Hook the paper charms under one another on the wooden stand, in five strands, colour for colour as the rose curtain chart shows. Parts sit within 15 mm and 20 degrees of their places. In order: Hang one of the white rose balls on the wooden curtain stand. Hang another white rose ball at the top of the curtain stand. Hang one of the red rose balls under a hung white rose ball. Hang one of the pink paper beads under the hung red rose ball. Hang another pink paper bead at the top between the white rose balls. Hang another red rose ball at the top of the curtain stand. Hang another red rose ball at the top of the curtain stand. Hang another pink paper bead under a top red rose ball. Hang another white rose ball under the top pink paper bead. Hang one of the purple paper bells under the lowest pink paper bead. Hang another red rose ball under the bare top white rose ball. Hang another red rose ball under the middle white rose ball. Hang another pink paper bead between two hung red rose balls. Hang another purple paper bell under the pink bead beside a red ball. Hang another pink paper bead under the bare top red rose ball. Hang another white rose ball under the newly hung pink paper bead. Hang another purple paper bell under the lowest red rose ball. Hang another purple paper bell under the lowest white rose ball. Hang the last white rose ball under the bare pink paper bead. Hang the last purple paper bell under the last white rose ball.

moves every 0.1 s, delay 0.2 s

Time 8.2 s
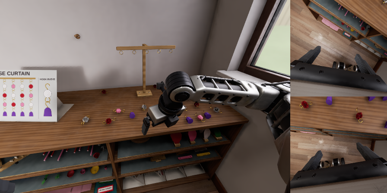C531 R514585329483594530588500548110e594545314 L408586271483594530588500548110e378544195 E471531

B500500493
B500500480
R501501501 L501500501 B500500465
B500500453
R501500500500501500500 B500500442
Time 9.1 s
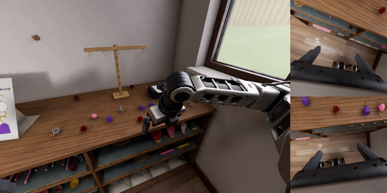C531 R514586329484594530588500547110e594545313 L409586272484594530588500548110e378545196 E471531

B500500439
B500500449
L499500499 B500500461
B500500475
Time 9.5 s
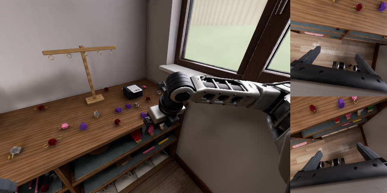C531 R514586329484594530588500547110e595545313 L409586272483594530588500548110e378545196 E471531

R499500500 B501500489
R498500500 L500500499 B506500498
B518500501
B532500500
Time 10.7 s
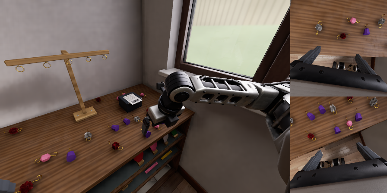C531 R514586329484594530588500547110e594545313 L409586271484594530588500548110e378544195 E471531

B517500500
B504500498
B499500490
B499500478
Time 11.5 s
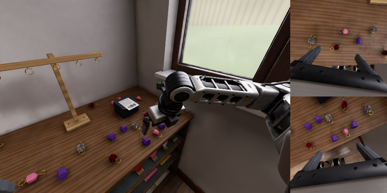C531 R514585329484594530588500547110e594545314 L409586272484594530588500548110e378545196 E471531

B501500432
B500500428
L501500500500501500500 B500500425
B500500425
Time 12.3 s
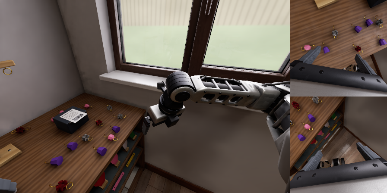C531 R514585329484594530588500547110e594545313 L409586272484594530588500547110e378545196 E471531

B500500452
B500500463
L499500499 B500500474
R499500500 B500500485
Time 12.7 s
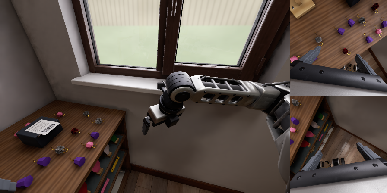C531 R514586329484594530588500547110e594545313 L409586272484594530588500547110e378545196 E471531

L500500499500499500500
R499500500
hold
hold
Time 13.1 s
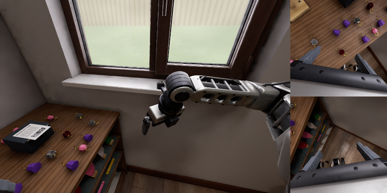C531 R514586329484594530588500547110e594545313 L409586271483594530588500548110e378545196 E471531

hold
E506500
E525501
E554503
E587505
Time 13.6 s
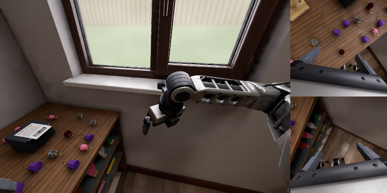C531 R515585329484594530589500546110e595545312 L409586273484594530588500547110e377545198 E472531

E616507
E636508
E646509
E645509
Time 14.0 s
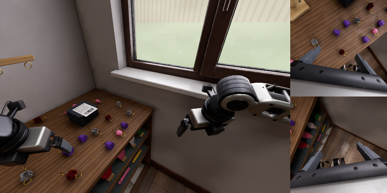C532 R553585316497594534600500509110e621544270 L434585305497594534600500510110e376544247 E495532

E631508
E607506
E575504
hold
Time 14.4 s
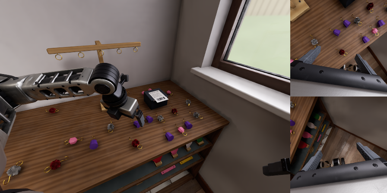C535 R599584264519594529584500445110e623543187 L498584330519594529584500446110e417543321 E533535

hold
hold
hold
hold
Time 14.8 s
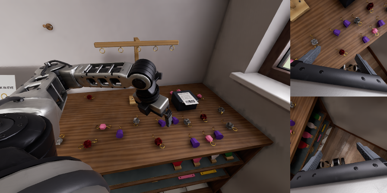C535 R603584251523594526575500434110e617543170 L513584329522594526576500434110e431543332 E541535

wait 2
L495504505501496499460
L489509511502490499460
L482515518503484498463
L477520524505479497500
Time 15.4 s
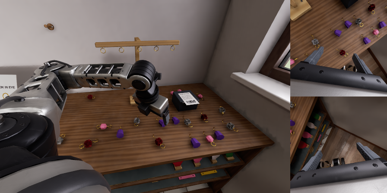C535 R603584250523594526575500434110e616543170 L511586332521593529580500440070e429543331 E541535

L471524528506474497500
L468526531507472498500
L470524528506475498500
L475519522505480499500
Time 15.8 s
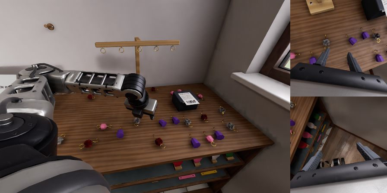C535 R603584250523594526575500434110e616543170 L499596344511590543596500473056e420544326 E541535

L483513516504486500500
L490508510503491500500
L495504504501495500500
hold
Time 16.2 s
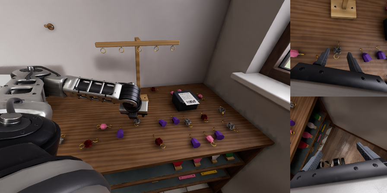C535 R603584250523594526575500434110e616543170 L490603351502587550600500497056e418544324 E541535

hold
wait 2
L502509501500501500500
L503518502500502500500
L503525503500502500500
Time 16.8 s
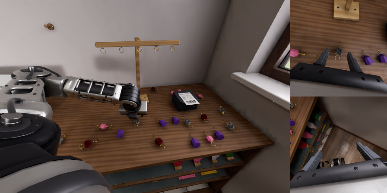C535 R603584250523594526575500434110e616543170 L490603351501587550600500498056e418544324 E541535

L502526504
L501522503500501500500
L501516503
L500509502
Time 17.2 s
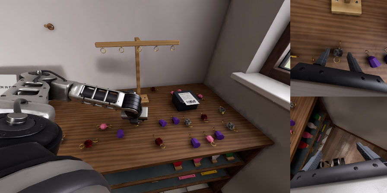C535 R603584250523594526575500434110e616543170 L491613353502587550600500496056e420547325 E541535

hold
hold
hold
hold
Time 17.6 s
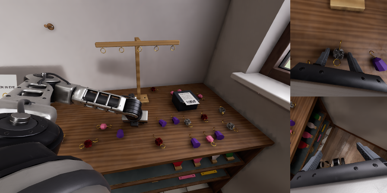C535 R603584250523594526575500434110e616543170 L491617354502587550600500495056e421549326 E541535

L500499501500500500472
hold
L500500500
hold
L500493500
L501481500
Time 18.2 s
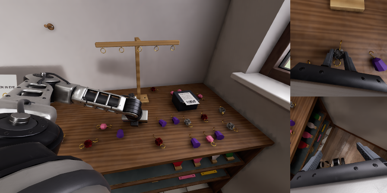C535 R603584250523594526575500434110e616543170 L491617354502587550600500495031e421549325 E541535

L499468502505499500500
L495458506514498499500
L493453510524497499500
L491452513531496500500
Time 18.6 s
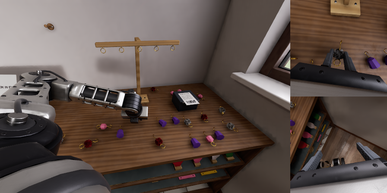C535 R603584250523594526575500434110e616543170 L491607354502584555600500496031e418545324 E541535

L490453514535495501500
L489453514537494501500
L489452512537495501500
L489451511537495502500e504503503
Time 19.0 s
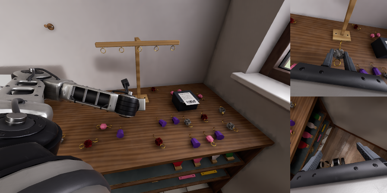C535 R603584250523594526575500434110e616543170 L487585360498549587600501502031e418546324 E541535

L488451509537495503500
L489451508537495504500
L490455506534495504500
L491459504531495504500
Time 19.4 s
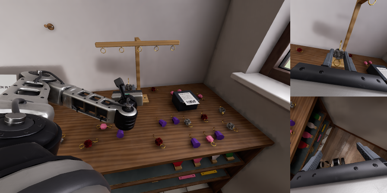C535 R603584250523594526575500434110e616543170 L482566364491502600600500509031e419547325 E541535

L493468503525496504500
L495479502517498503500
L497488501509499502500
hold
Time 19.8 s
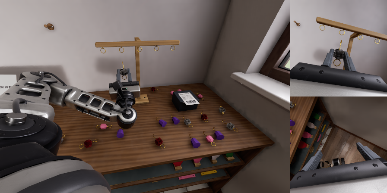C535 R603584250523594526575500434110e616543170 L478547366485455588599500517031e419547324 E541535

L500499500501500500500
hold
hold
hold
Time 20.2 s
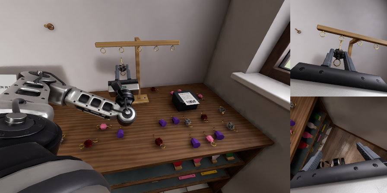C535 R603584250523594526575500434110e616543170 L478545366485450585599500517031e418547324 E541535

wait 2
L501500504
L501500509500501500500
L500499515500502500500
L499498519
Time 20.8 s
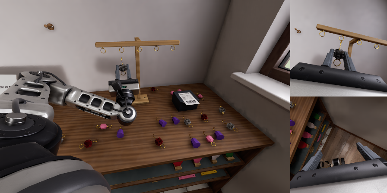C535 R603584250523594526575500434110e616543170 L478545368486450585599500516031e419547324 E541535

L498499522
L497499522
L498494518
L499490512
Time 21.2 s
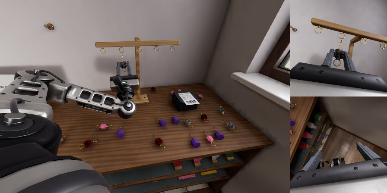C535 R603584250523594526575500434110e616543170 L477545376487450585599500515031e418546324 E541535

L499487506
L499487501
L501492495
L501499492
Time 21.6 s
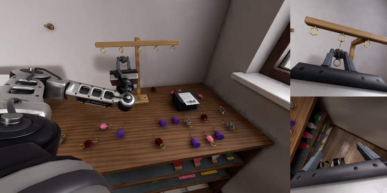C535 R603584250523594526575500434110e616543170 L476540381487450586599500515031e416544323 E541535

L501503492
L501505493
L501506494
L501507497
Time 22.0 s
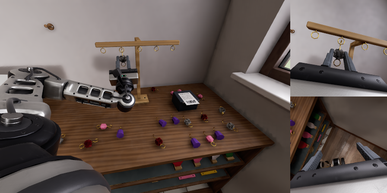C535 R603584250523594526575500434110e616543170 L477540378487450586599500515031e416544323 E541535

hold
L500501500
hold
hold
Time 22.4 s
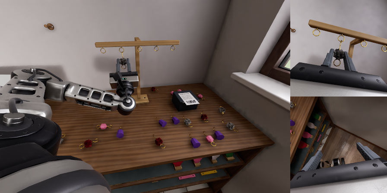C535 R603584250523594526575500434110e616543170 L477542377487450586599500515031e417545323 E541535

hold
L500500500500500500525
hold
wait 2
L501504494
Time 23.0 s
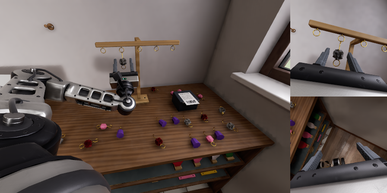C535 R603584250523594526575500434110e616543170 L477542377487450586599500515056e417545323 E541535

L503511482
L506516476499500500500
L510517479496500500500
L513517482494500499500
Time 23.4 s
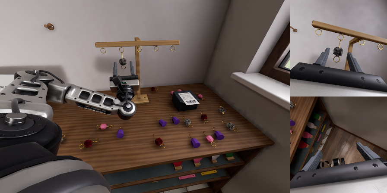C535 R603584250523594526575500434110e616543170 L478545371487450586599500515056e418546324 E541535

L515518483494500499500e512527501
L527525488486499498500e522545499
L542535493475497496500e540559498
L552539495470497495500e555565493
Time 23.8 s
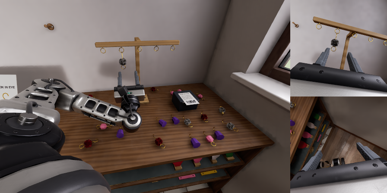C535 R603584250523594526575500434110e616543170 L485553364486459590599500515056e423554325 E541535

L554541494469498494500e562563483
L555540493469498494500e568555475
L555540492468498494500e572543470
L556540491469498493500e571530467
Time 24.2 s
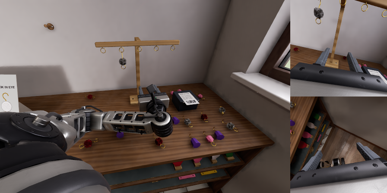C535 R603584250523594526575500434110e616543170 L510573361480511597598500521056e453587319 E541535

L556539490469498492500e570518466
L557538489469498492500e570510460
L557537489470498492500e569500456
L552534488473498492500e558489467
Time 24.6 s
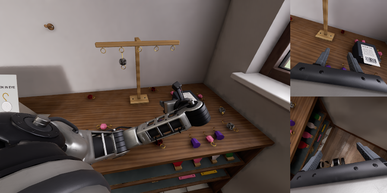C535 R603584250523594526575500434110e616543170 L531589357479552583597501524056e477595307 E541535

L546529489476499493500e543481484
L535521492482499494500
L523512495489499496500
L512505499495500498500
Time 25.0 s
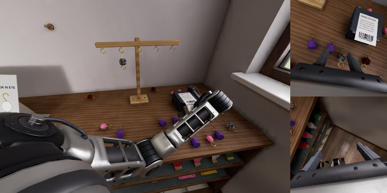C535 R603584250523594526575500434110e616543170 L554605352485584552596501527056e505590293 E541535

hold
hold
hold
hold
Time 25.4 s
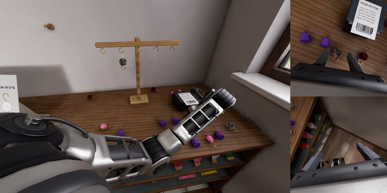C535 R603584250523594526575500434110e616543170 L557606351486587548596501527056e507588293 E541535

hold
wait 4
L499512500500499500490
L499524501
L499526502500499500500
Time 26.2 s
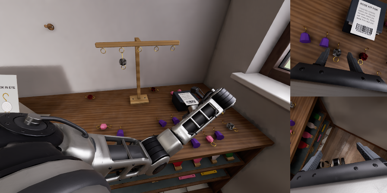C535 R603584250523594526575500434110e616543170 L557608351486586548596500527056e507588293 E541535

L498522503
L499513502
L500504501
hold
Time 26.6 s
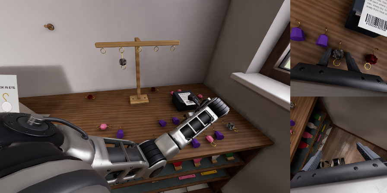C535 R603584250523594526575500434110e616543170 L557617352485586548596500528046e504591292 E541535

hold
hold
L500500500500500500482
hold
hold
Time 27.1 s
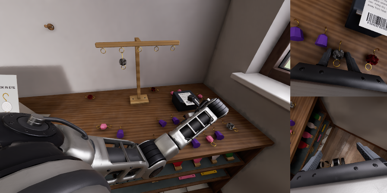C535 R603584250523594526575500434110e616543170 L557617352486586548596500528032e504591292 E541535

hold
L499493500
L499480500
L495467504505500501500
L487458509513501504500
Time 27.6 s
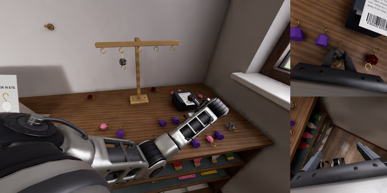C535 R603584250523594526575500434110e616543170 L556615352486586548596500528031e505590293 E541535

L478453516522502506500
L470452520530503508500e479514503
L466452521535503509500e476520494
L466451521537503510500e468518502
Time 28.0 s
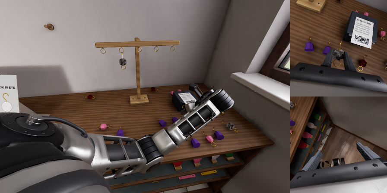C535 R603584250523594526575500434110e616543170 L551598356483575564596500526031e502591296 E541535

L466450521537502509500
L466449520537503508500
L466449518537503508500
L467449516536503508500
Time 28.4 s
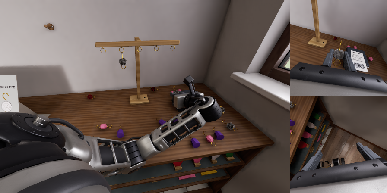C535 R603584250522594526575500434110e616543170 L534574366479522595598499521031e482598301 E541535

L470453514534503506500
L474460512530503505500
L480470508522502504500
L487480505515501502500
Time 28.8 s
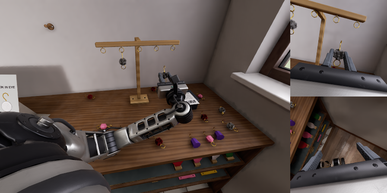C535 R603584250523594526575500434110e616543170 L522554372483474595599500517031e465596309 E541535

L493489503509500501500
hold
L499499500
hold
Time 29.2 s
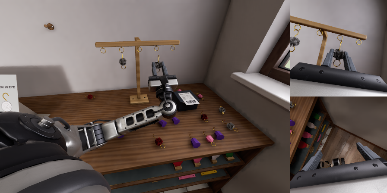C535 R603584250523594526575500434110e616543170 L515544375487450586599500515031e455592313 E541535

L500500500
hold
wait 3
L498501509
L497501517
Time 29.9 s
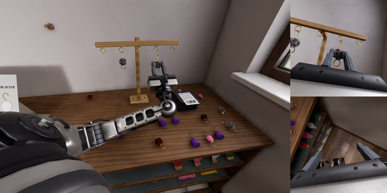C535 R603584250523594526575500434110e616543170 L515544375487450586599500515031e455592313 E541535

L496500521
L496499522
L497494518
L499490512
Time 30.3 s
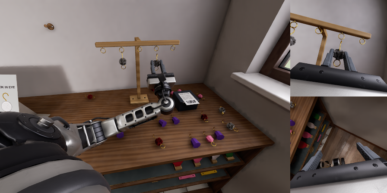C535 R603584250523594526575500434110e616543170 L514545382487450586599500515031e454590316 E541535

L500487506
L500488501
L500492496
L501498492
